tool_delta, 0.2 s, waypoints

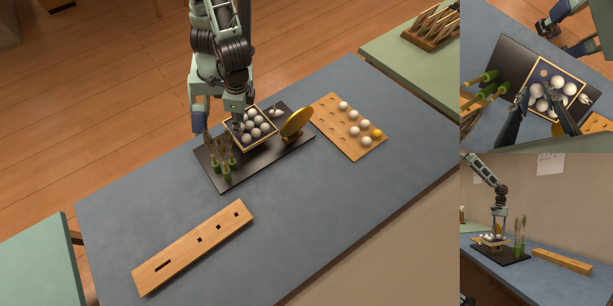R -18 630 450, 0 100 1, 23 -1 97, 35. Base. Camera 772, -7 88 47, 100 8 0

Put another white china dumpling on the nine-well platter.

R500500505500500500495 B500500500
